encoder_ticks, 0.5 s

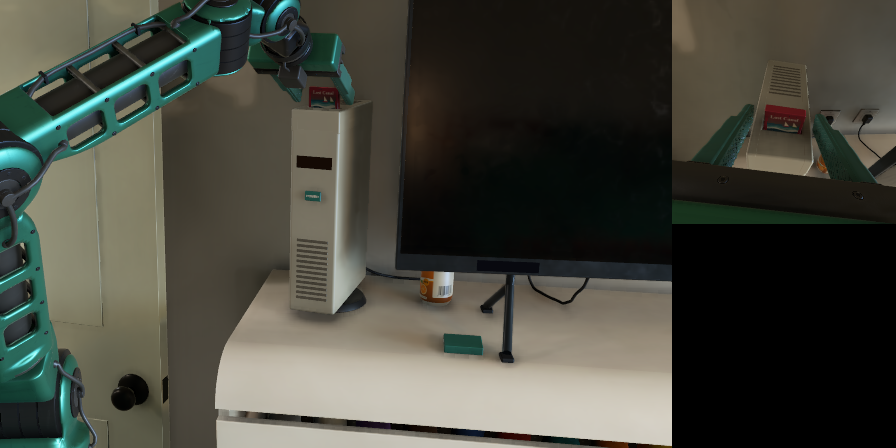R joints -49 -38 -47 96 -2 53 150, 707 -203 377, 81 37 -46, 42 -91 0, 77. Camera -205 -1046 478, 73 64 -25, 67 -74 3
1491,1616,1510,3138,2026,2649,3754,77

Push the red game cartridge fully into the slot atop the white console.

1510,1604,1529,3112,2029,2693,3755,77
